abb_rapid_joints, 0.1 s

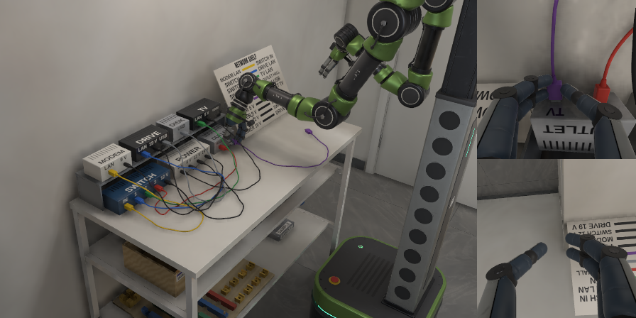R joints -3 -4 128 -42 -97 -94, 496 -277 971, 44 0 -90, -1 100 0, 25, tips 0 -21 146, 12 20 146, -12 21 147. L joints -4 19 77 -36 -88 -94, 611 238 814, 8 -8 -99, 16 99 -6, 12, tips 0 14 144, 12 -14 146, -12 -17 147. Torso joints 642. Base. Camera -379 1651 1764, 48 -71 -51, -81 -58 3
T_ROB_R: MoveAbsJ [-2.6,-3.9,128.5,-41.6,-97.4,-93.9], vmax, fine, tool0;
T_ROB_R: g_MoveTo 24.7;
T_ROB_R: Set_thumb [0.0,-21.3,145.6];
T_ROB_R: Set_index [11.5,20.5,146.5];
T_ROB_R: Set_middle [-11.5,20.5,146.7];
T_ROB_L: MoveAbsJ [-3.9,18.8,77.4,-35.7,-87.8,-94.3], vmax, fine, tool0;
T_ROB_L: g_MoveTo 12.4;
T_ROB_L: Set_thumb [0.0,13.9,144.3];
T_ROB_L: Set_index [11.5,-13.9,146.1];
T_ROB_L: Set_middle [-11.5,-17.4,147.0];
Set_torso [642.0];
Set_base [0.0,0.0,0.0];

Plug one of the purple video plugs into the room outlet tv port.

T_ROB_R: MoveAbsJ [-2.7,-3.7,128.2,-41.6,-97.4,-93.9], vmax, fine, tool0;
T_ROB_R: g_MoveTo 24.9;
T_ROB_R: Set_thumb [0.0,-21.0,145.7];
T_ROB_R: Set_middle [-11.5,20.3,146.7];
T_ROB_L: MoveAbsJ [-3.9,20.4,75.1,-35.7,-86.9,-93.7], vmax, fine, tool0;
T_ROB_L: g_MoveTo 0.0;
T_ROB_L: Set_thumb [0.0,-0.1,138.3];
T_ROB_L: Set_index [11.5,-3.3,142.1];
T_ROB_L: Set_middle [-11.5,-2.9,141.9];
Set_base [-0.1,0.0,0.0];
